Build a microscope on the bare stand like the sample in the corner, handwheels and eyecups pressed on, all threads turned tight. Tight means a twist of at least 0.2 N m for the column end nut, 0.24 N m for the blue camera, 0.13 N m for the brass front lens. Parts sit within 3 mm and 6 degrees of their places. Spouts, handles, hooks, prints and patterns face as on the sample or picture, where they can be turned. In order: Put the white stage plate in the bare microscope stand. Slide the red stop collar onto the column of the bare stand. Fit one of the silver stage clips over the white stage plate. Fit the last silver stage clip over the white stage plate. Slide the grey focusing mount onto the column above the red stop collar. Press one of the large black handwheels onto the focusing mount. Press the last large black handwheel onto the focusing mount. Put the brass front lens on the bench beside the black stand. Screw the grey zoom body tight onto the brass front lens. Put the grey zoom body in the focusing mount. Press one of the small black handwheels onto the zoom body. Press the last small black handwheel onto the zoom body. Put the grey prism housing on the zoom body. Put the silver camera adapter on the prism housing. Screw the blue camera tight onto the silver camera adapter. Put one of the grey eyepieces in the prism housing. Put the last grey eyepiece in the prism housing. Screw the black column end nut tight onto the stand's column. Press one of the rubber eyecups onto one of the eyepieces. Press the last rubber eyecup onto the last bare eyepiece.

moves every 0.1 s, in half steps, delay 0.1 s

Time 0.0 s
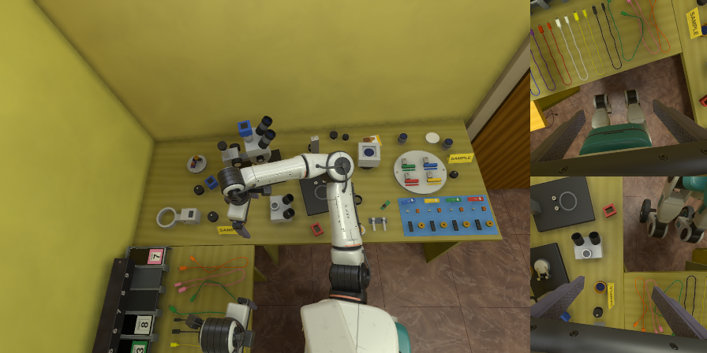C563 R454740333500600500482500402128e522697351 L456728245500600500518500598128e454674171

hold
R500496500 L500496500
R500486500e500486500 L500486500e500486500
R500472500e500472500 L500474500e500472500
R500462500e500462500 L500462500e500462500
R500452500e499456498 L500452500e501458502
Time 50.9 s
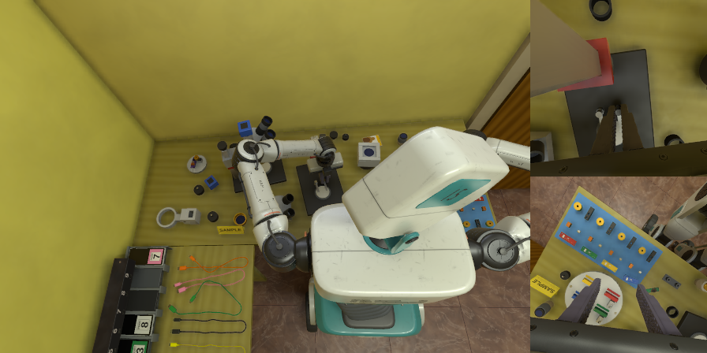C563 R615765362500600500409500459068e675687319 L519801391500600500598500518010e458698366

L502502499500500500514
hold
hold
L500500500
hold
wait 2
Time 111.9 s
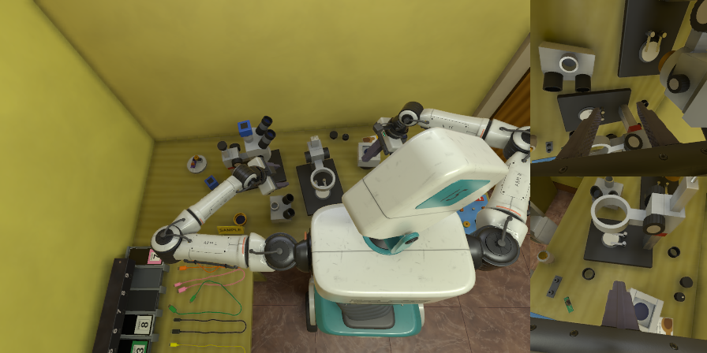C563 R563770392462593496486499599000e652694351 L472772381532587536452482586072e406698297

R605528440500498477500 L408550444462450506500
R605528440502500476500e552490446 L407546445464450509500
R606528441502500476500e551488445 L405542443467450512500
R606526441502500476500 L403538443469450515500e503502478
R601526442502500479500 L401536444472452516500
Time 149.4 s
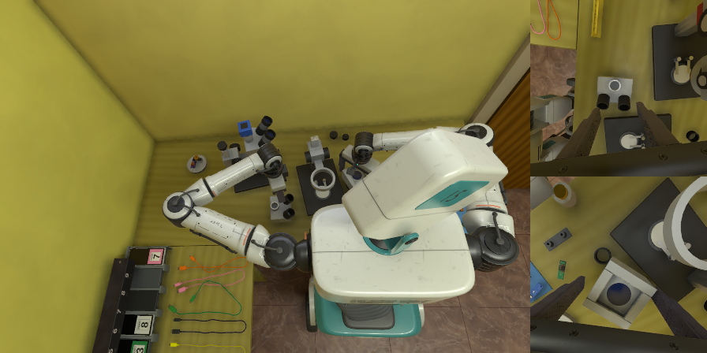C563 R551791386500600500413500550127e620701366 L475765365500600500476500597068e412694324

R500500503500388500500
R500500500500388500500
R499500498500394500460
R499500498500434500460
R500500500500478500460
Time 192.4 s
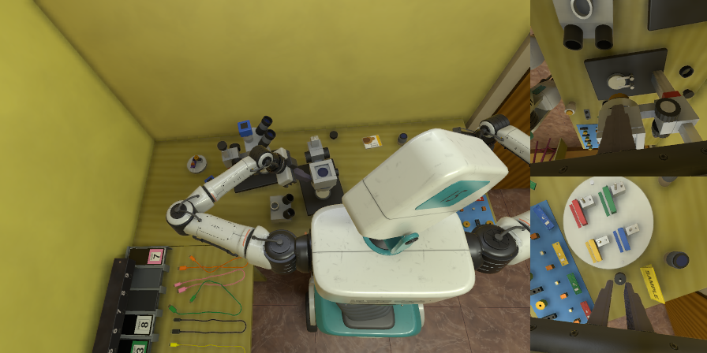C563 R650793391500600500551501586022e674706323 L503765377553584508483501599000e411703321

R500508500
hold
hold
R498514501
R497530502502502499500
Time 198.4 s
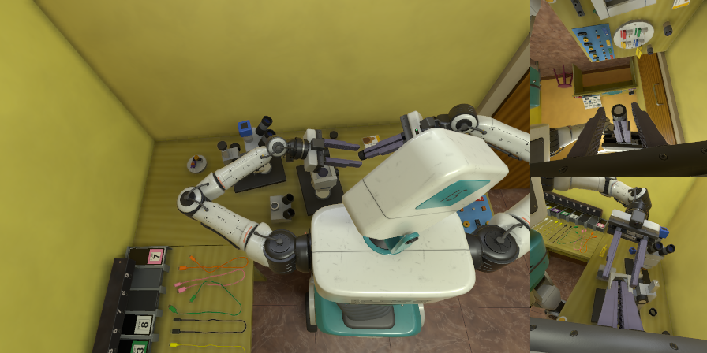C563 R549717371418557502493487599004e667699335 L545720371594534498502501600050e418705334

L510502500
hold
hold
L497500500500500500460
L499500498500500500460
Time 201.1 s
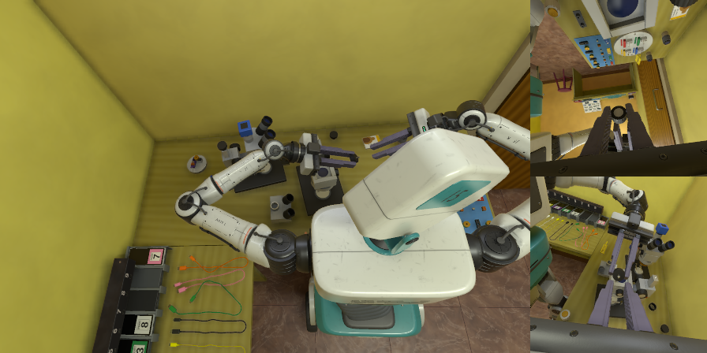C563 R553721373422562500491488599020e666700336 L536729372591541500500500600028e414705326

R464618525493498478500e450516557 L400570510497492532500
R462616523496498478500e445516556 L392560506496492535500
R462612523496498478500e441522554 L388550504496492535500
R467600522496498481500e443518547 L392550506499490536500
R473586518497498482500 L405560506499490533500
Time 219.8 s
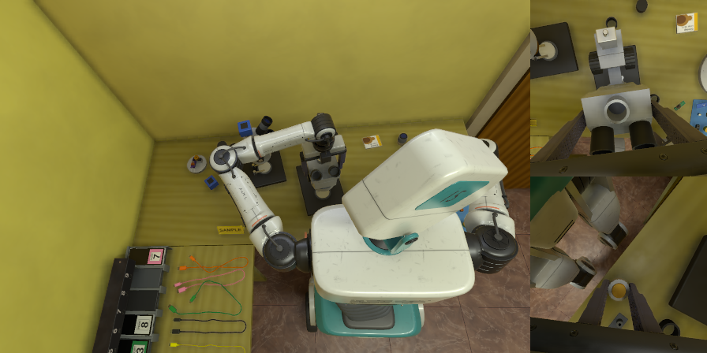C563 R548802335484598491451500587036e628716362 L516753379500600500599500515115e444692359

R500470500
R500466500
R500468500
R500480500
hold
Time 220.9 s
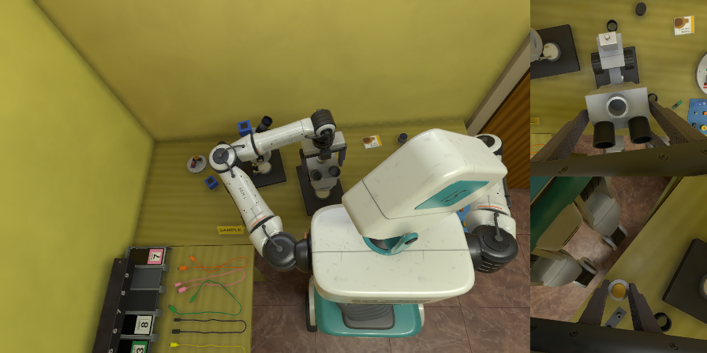C563 R548794335485598491451500587036e629712362 L516744379500600500599500517115e444687359

R492476516500508500500 L463446520500462497500
R483452530502516499500 L443488527500446497460e459492471
R472428543500526497500 L434516525498438497460
R467410552500532497500 L429528515498438497460
R463398555502536499500e478438511 L425534503498438497500
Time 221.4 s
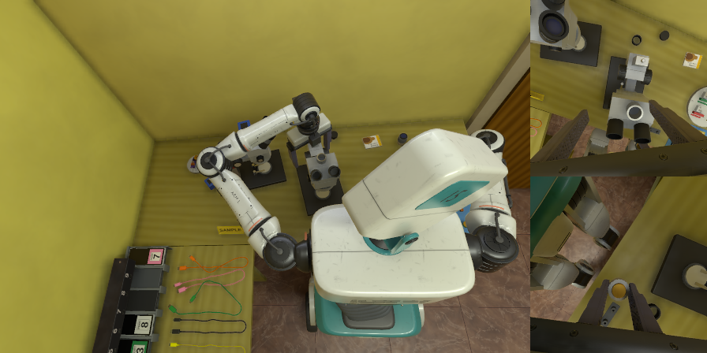C563 R544782342485599494465500594036e626703364 L503737385503600500582497558115e433686351

R463392550501536502500 L424534492496438498460
R457388537500534503500 L419536485497438500475
R451386521498532504500 L418538481497438500500
R442388513498526504500 L416536478496438498500
R439392515498522501500 L414534479494438499500
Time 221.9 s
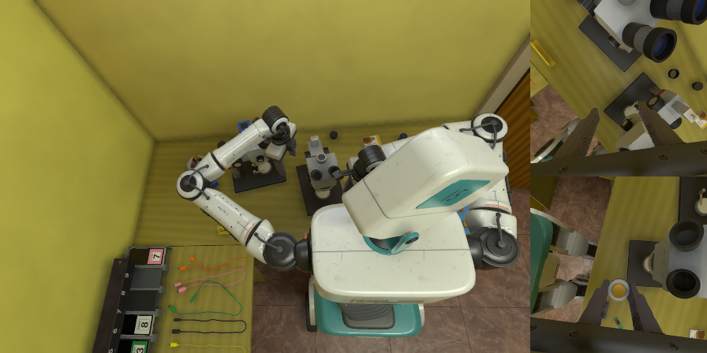C563 R530748353481598499499501600036e617686366 L479748381505600500529499596062e418692334

R443398537500518500500 L415532483496438501500
R452408563500514500500 L417532489497438500500
R463422587500514500500 L418530494497438500500
R470438600503514500500 L419528498496438501500
R478464598504512499500 L420526503496438501500
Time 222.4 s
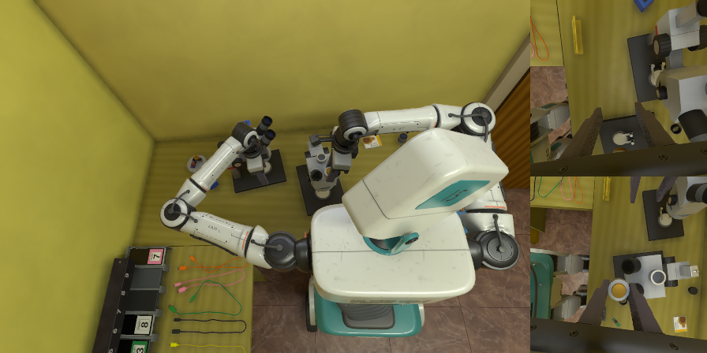C563 R519726368482598500513502599036e603675365 L458755378506600499476502597062e409696317

R484492589504510499500 L420526507497438500500
R491520559504508499500 L421526511498438501500
R496534528 L422526513498438501500
R498526511503502500500 L425526516497438500500
R501510504 L423530517497438500500
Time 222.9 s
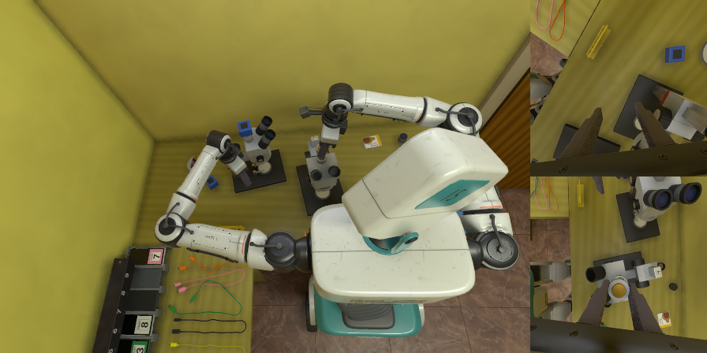C563 R515727384483598504519499598036e599676365 L436763381507600500425505566062e407697309

L423532520497438502500
L423534520498438504500
L425536523498440504500
L427536522498440504500
L430534527498438504500
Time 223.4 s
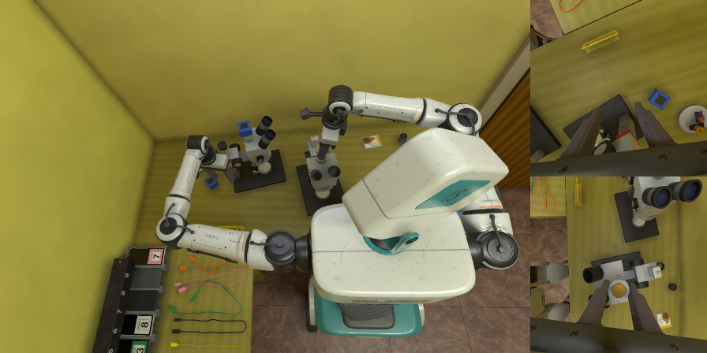C563 R515728384483598504520499598036e599677365 L415772386505600500401505512062e408699312

L434534532498438504500e509502536
L439534535499438506500e513502540
L443532537499440506500
L451536534498446504500
L461540531500456503500
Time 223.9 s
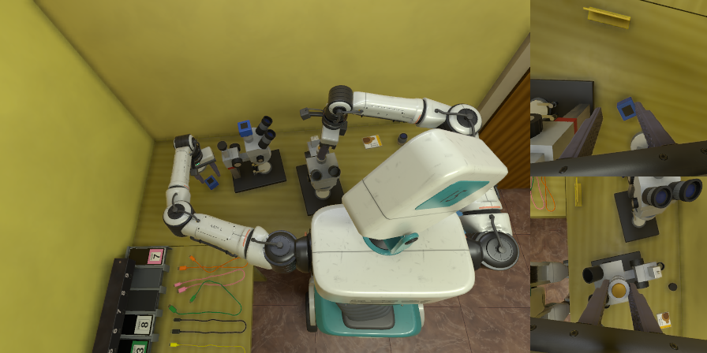C563 R515728384483598504520499598036e599677365 L398782395502600500411502455062e412701324

L474542522501470504500
L488542511501484504500
L495526504
L498508501
hold
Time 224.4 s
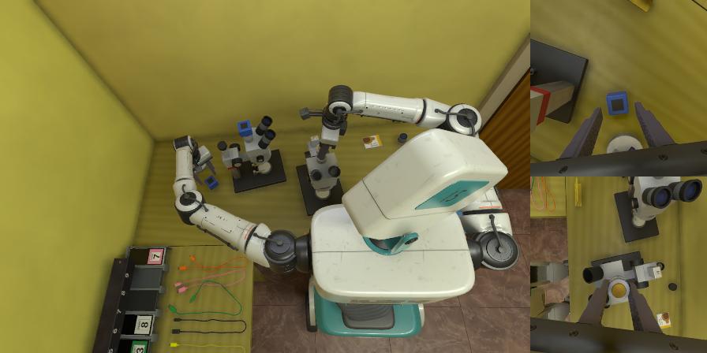C563 R515728384483598504520499598036e599677365 L393791399500600500422500438062e416705330

L500500500
hold
R500506500
R499512498501500502500
R500514500
R500512500
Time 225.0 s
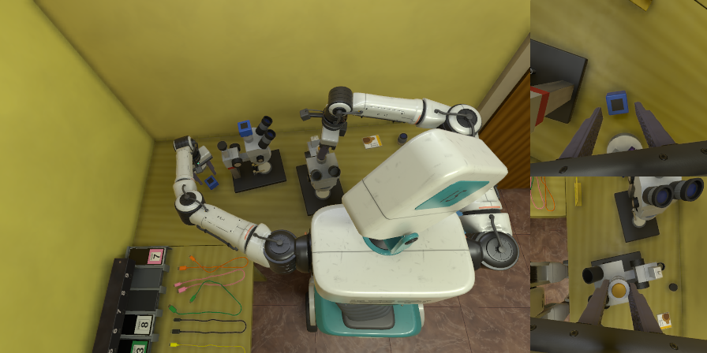C563 R515730384482598505520499598036e600678365 L393791399500600500421500438062e415705330

R500512500
R500510500
R500510500
R500510500
hold
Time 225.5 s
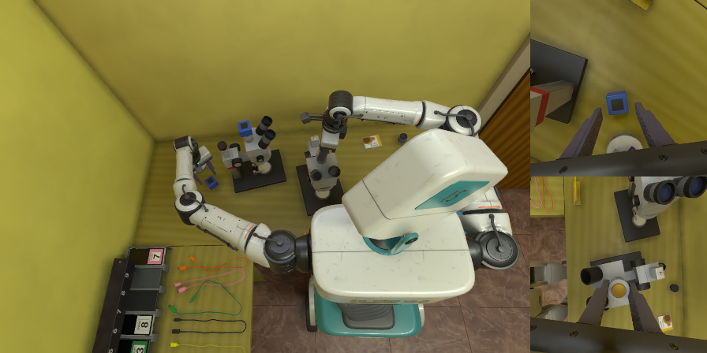C563 R515733384482598505520499598036e600680366 L393791399500600500421500438062e415705330

hold
hold
R500510500
R500518500
R500518500
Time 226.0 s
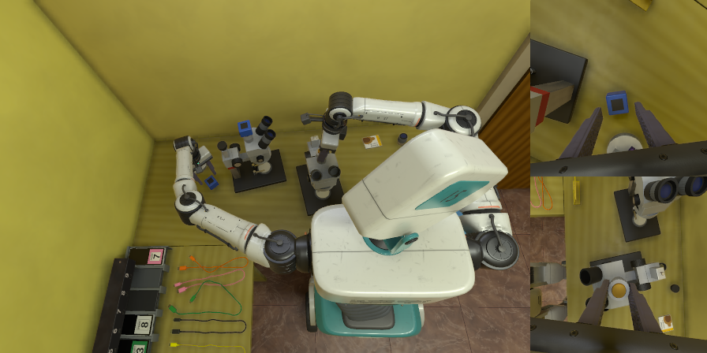C563 R515735384482598505520499598036e600681366 L393791399500600500421500438062e415705330

R500512500
hold
hold
R500502500500500500514
hold
hold
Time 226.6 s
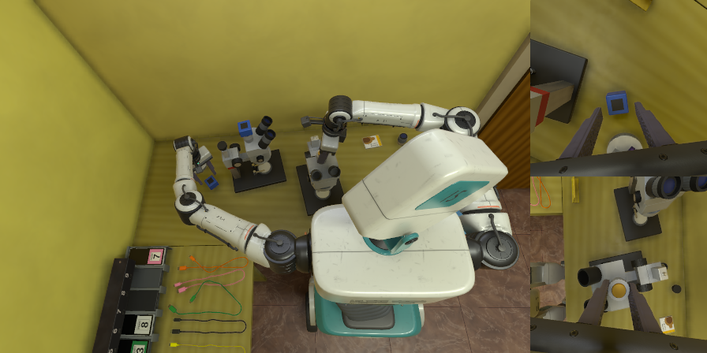C563 R515737384482598505520499598036e600681366 L393791399500600500421500438062e415705330

hold
hold
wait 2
L503520500
L504540502
L503550500
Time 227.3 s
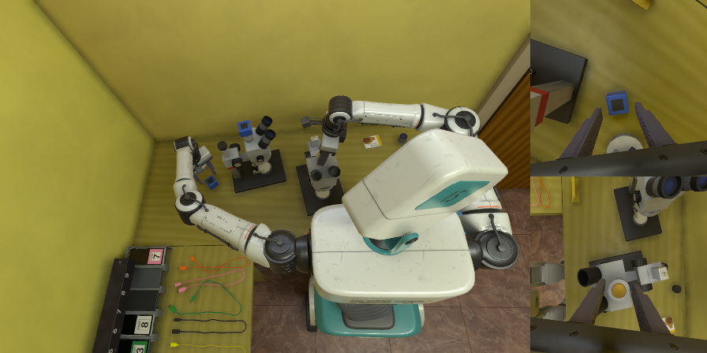C563 R515737384482598505520499598050e600682366 L393794399500600500421500438062e416707331

L500548500
L500538500
L500528500
L500514500
hold
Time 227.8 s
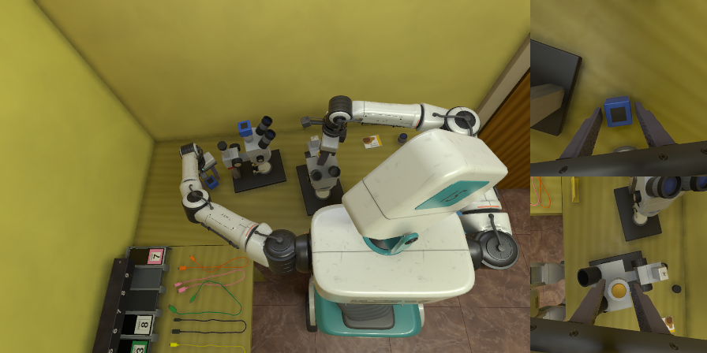C563 R515737384482598505520499598050e600682366 L393804399500600500421500438062e418711333

hold
L500500500500500500460
L497500500500500500460
L500500500500500500460
hold
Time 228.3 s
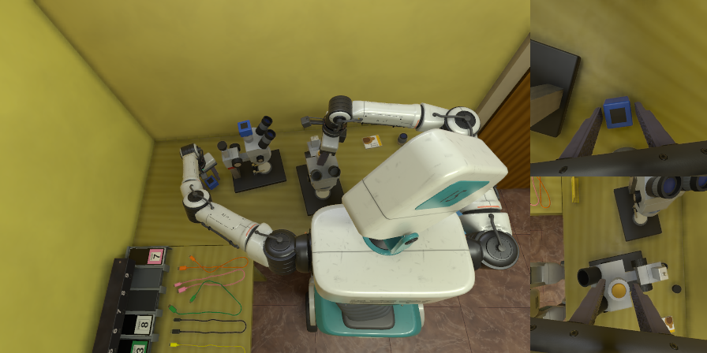C563 R515737384482598505520499598050e600682366 L393805399500600500421500438062e418711333

L500500500
L500500500500500500460
L500498500500500500490
L500494500500500500490
L498488501500500500490
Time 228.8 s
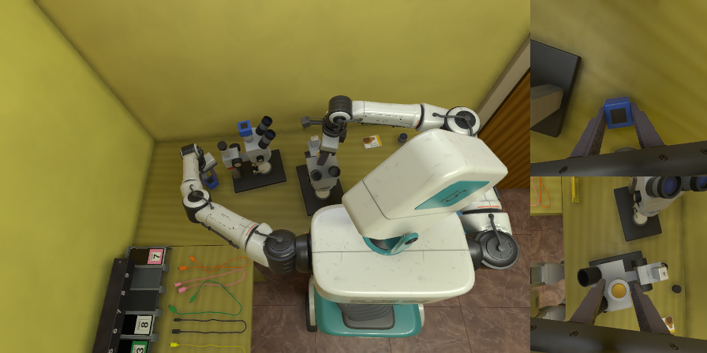C563 R515737384482598505520499598050e600682366 L393804399500600500421500438045e418711333

L500480500
L500472500
L500466500
L500466500
L500478500
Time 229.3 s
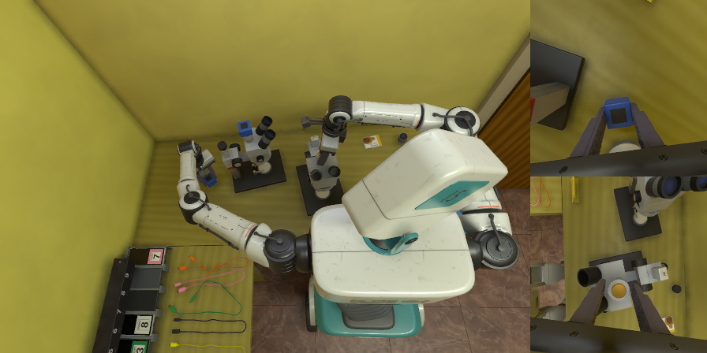C563 R515737384482598505520499598050e600682366 L393797399500600500421500438045e416707331

hold
hold
hold
R506470498 L516484485503500498500
R510446497498498504500 L535466469505498496500
R516456498492486519500 L554448455506498495500
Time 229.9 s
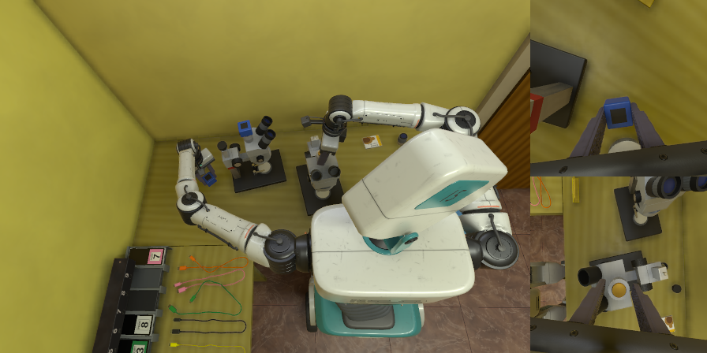C563 R516733384482598505519499598050e602679366 L396794397500600501421501438045e413704324

R518482501481476534500 L570442450507498492500
R520496507478470544500 L587440453507496492500
R518500507480468550500 L598442457502494493500
R515502504482470553500 L605444467499492496500
R514506505485472554500 L609446479496490495500
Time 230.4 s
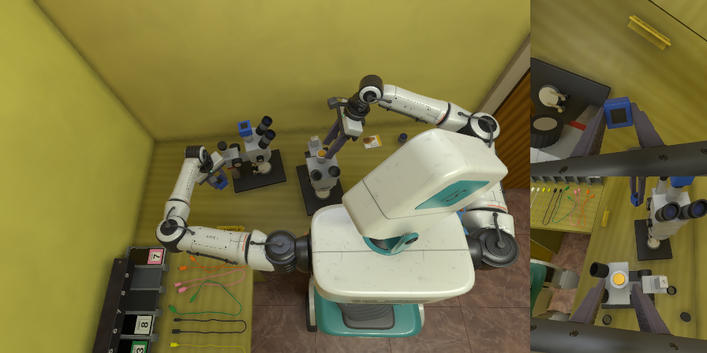C563 R521729385449584481492517598050e621698366 L417778385504600507424508435045e407699306

R510508507489474556500 L610442490495488496500
R508510507490476557508 L608440497493488498500
R506512508493478558500e510552490 L605434504494486499500e511486552
R506512508496480558500e497576480 L602430509496484501500e518480561
R504512509499486553500e482588479 L598430512496484501500
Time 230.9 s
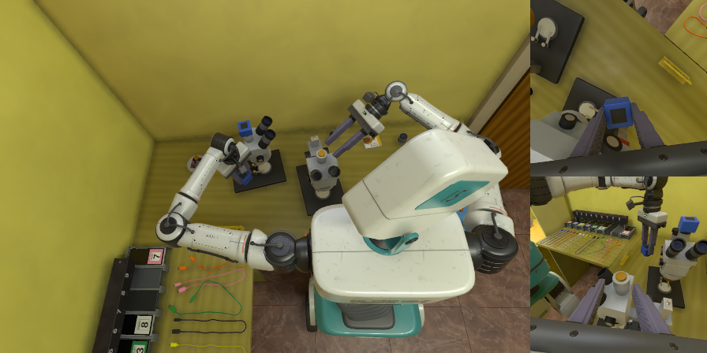C563 R523731387421545459460513591058e627720361 L447761384504600505433506426045e409696316

R500514507499490546500 L597430510496484501500
R495506504501494534500 L598428507498484501500
R492508499500496523500 L598428504498484501500
R493504498 L597428500498484501500
R497502500500500503500 L599428499498484501500e554458569
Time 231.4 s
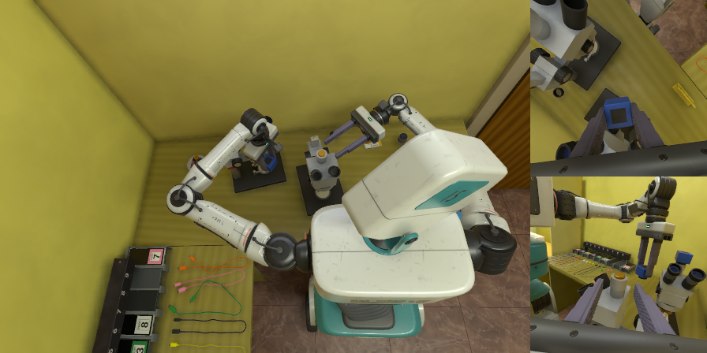C563 R523734388414516452452499587058e622732357 L473741385502600503445503417045e420689336

R500500500 L599428496498484501500e561450565
L600430493498484501500e566448558
L599434496500486500500e572434546
L596438496500486500500e572424533
L589448496500486500500e570430523
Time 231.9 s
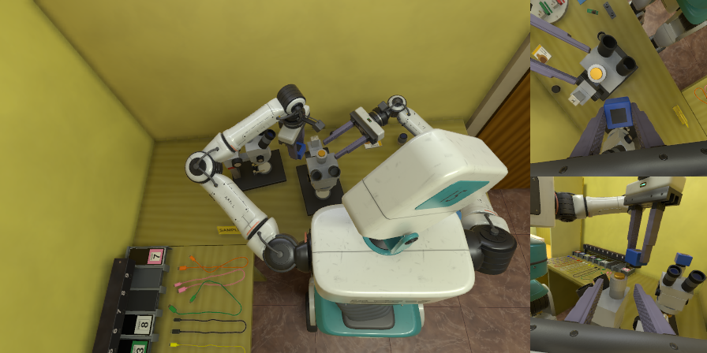C563 R522734388413516453452499588058e622732357 L501722384499600502457501410045e439672351

L576468498500490500500e562452519
L550498500499494498500
L527522500500496497500
L510520500
hold
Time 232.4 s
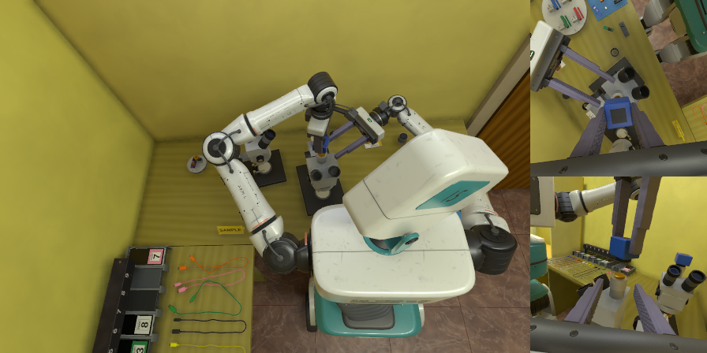C563 R523734388413516453452499588058e622732357 L516720384499600501464501407045e448667355

L500500500
hold
R499500498
R487502492500498500500
R475504486
R468506481
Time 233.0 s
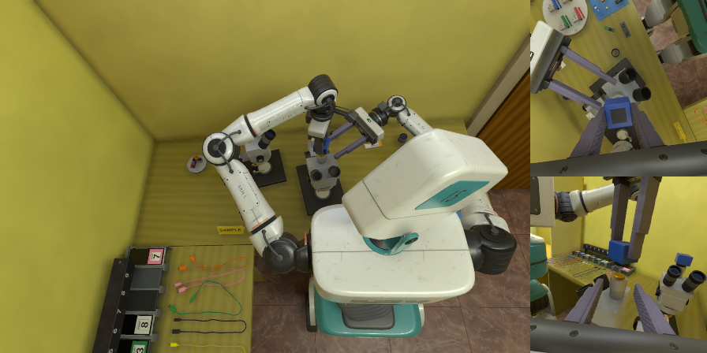C563 R521734387414516452451498587058e620733357 L516720384500600502464501407045e448667354

R468506481
R475504486
R483504490
R492502496
hold
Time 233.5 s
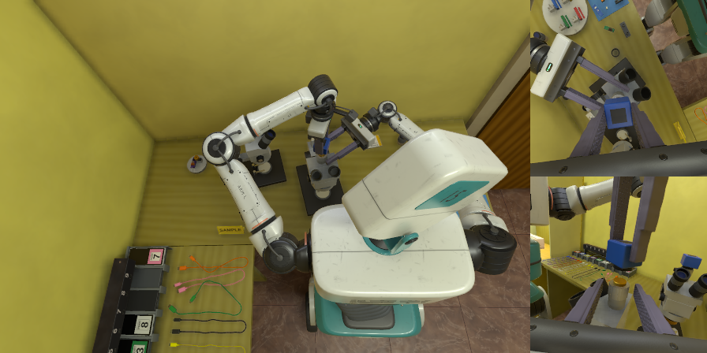C563 R514735383414516452451499587058e618734357 L516720384500600502464501407045e448667354

hold
R500500500500500500496
hold
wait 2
R500500500500500500496
hold
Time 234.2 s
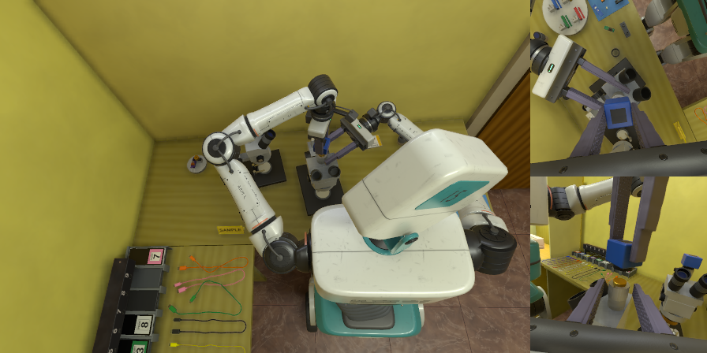C563 R514735383414516452451499587050e618734357 L516720384500600502464501407045e448667354

R500500500500500500496
hold
R500500500500500500496
hold
R500500500500500500496
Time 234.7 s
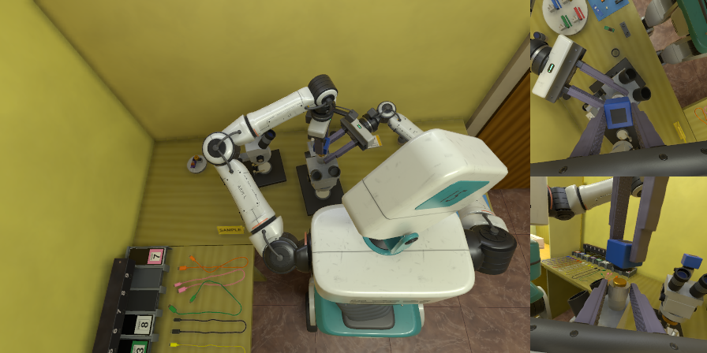C563 R514735383414516452451499587042e618734357 L516720384500600502464501407045e448667354

hold
R500500500500500500496
hold
R500500500500500500496
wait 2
L498506501500498500500
L498512501
L500518500
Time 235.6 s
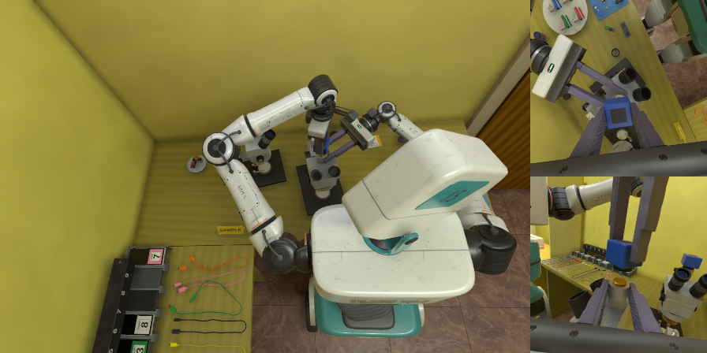C563 R514735383414516452451499587036e618734357 L515721384500600502465501406045e447668355

L500520500
L500518500
L500516500
L500512500
L500510500
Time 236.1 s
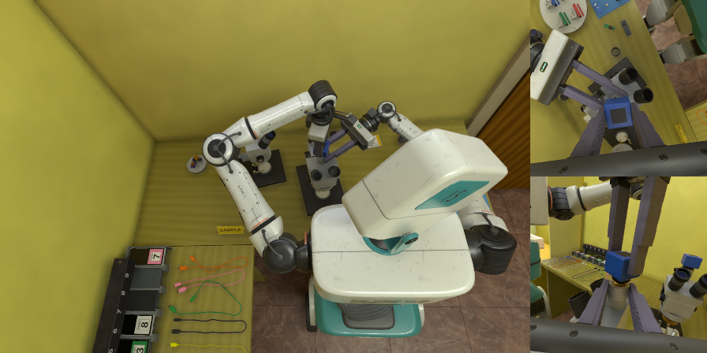C563 R514735383414516452451499587036e618734357 L515726384500600502465501406045e447670355

L500510500
L498510501
L498506501
hold
hold
L498508501501546502500
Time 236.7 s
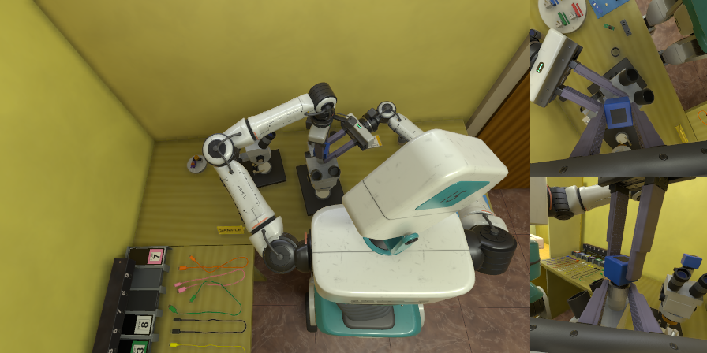C563 R514735383414516452451499587036e618734357 L516727384500600501465501406045e447670355

L498508501501592502500
L498508501501610502500
L498508501501610502500
L498508501501610502500
L498508501501610502500
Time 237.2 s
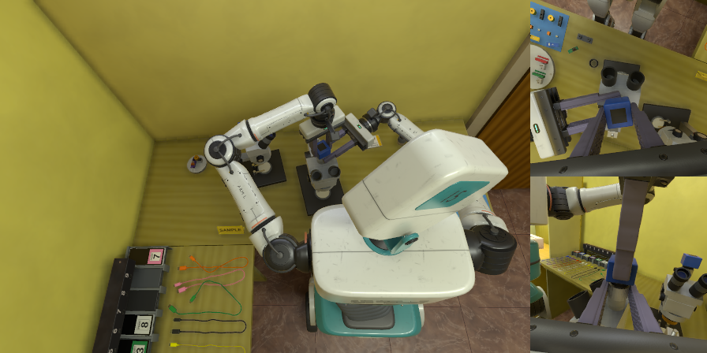C563 R514735383414516452451499587036e618734357 L516727384500600502403501474045e446675357

L498508501501612502500e498516504
L498508501501612502500e497514502
L498508501501610502500e495520504
L498508501501610502500e497514502
L498508501500612500500e495498496
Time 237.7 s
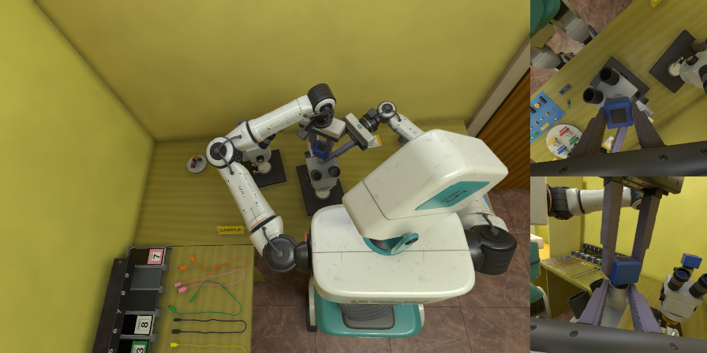C563 R514735383414516452451499587036e618734357 L516727384501600502437499577045e446678358

L498508501498612501500e496500498
L498508501500610503500e500510503
L498508501500610503500e498506501
L498508501498610501500e495498496
L498508501498610501500e497504500
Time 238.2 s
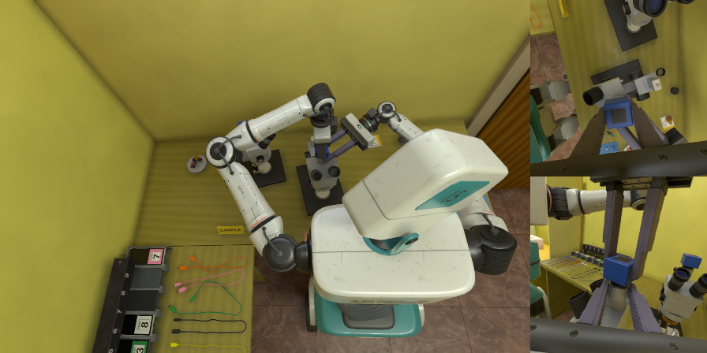C563 R514735383414516452451499587036e618734357 L516727384501600501524498597045e446678358

L498508501500612503500e500508503
L498508501500612503500e500498500
L498508501500610503500
L498508501500610503500e502510503
L498508501500610503500e502496499
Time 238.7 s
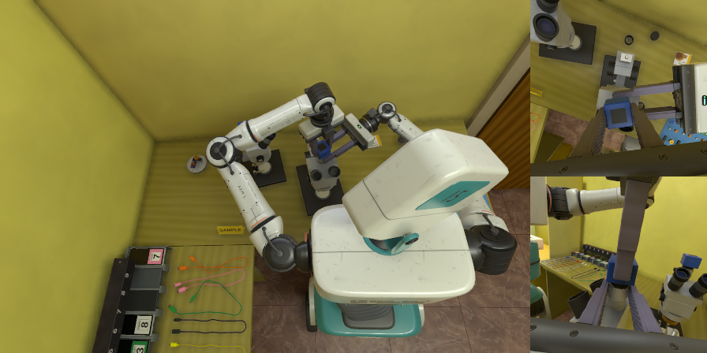C563 R514735383414516452451499587036e618735357 L516727384501600501596499528045e447678358

L498508501500610503500e499496498
L498504501500610503500e502504503
L498500501500604503500
L498500501500566503500
hold
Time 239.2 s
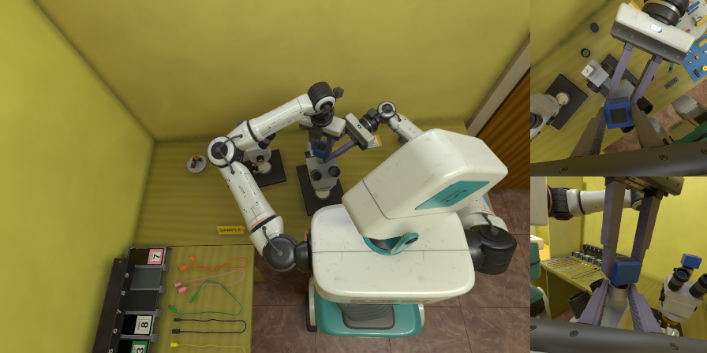C563 R514735383414516452451499587036e618734357 L516727384500600500582500443045e447679359

hold
hold
L498500501501500502528
hold
hold
hold
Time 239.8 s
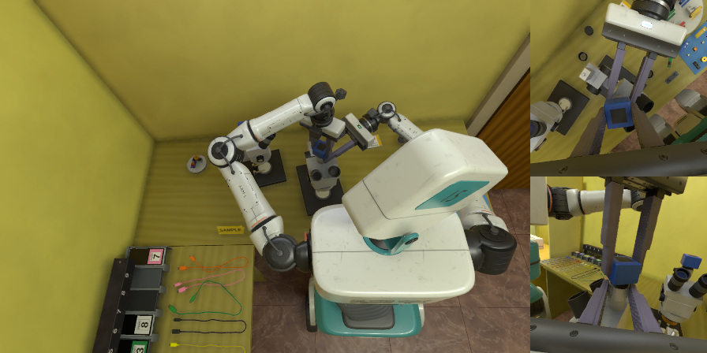C563 R514735383414516452451499587036e618734357 L515727384500600501581500442057e447679359

hold
hold
L500500500500474500500e500478493
L502500499499430498500e495466486
L502500499499398498500
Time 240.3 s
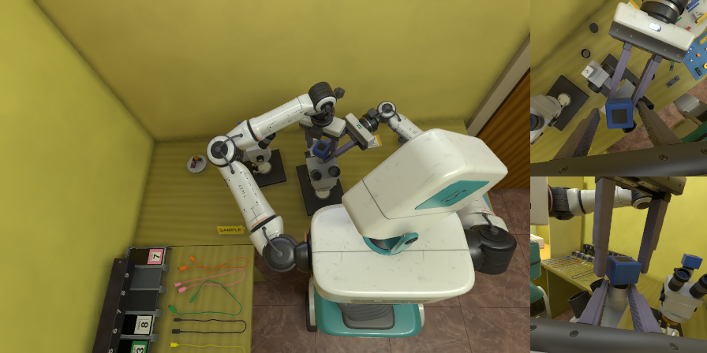C563 R514735383414516452451499587036e618734357 L516727384500600501593500463073e447675357

L500500500499388498500
L500500500500388497500e494480489
L500500500500388497500
L500500500500386497500
L500500500499386498500e497480490
